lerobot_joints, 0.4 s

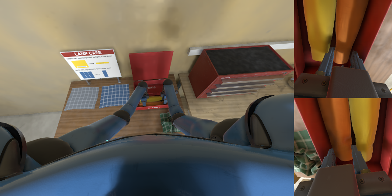R joints 0 16 70 1 -98 -90, 484 -215 60, -21 1 -98, 98 0 -21, 41. L joints -27 27 52 5 -90 -63, 482 -17 59, -21 0 -98, -98 0 21, 41. Torso joints 833. Base. Head -6 63. Camera 94 -7 919, 45 -5 -89, -10 -99 0
{"right_j1.pos": 0.2, "right_j2.pos": 16.1, "right_j3.pos": 69.6, "right_j4.pos": 0.6, "right_j5.pos": -97.7, "right_j6.pos": -90.2, "right_grip.pos": 44, "left_j1.pos": -27.5, "left_j2.pos": 27.3, "left_j3.pos": 52.4, "left_j4.pos": 5.3, "left_j5.pos": -90.2, "left_j6.pos": -63.1, "left_grip.pos": 44, "t1.pos": 833.1, "forward.pos": 0.0, "left.pos": 0.0, "turn_left.pos": 0.0, "pan.pos": -5.8, "tilt.pos": 62.9}

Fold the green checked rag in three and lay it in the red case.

{"right_j1.pos": -0.1, "right_j2.pos": 12.0, "right_j3.pos": 84.9, "right_j4.pos": 0.1, "right_j5.pos": -103.4, "right_j6.pos": -89.8, "right_grip.pos": 44, "left_j1.pos": -28.6, "left_j2.pos": 22.0, "left_j3.pos": 70.2, "left_j4.pos": 3.0, "left_j5.pos": -98.1, "left_j6.pos": -61.2, "left_grip.pos": 44, "t1.pos": 833.1, "forward.pos": 0.0, "left.pos": 0.0, "turn_left.pos": 0.0, "pan.pos": -5.9, "tilt.pos": 62.9}
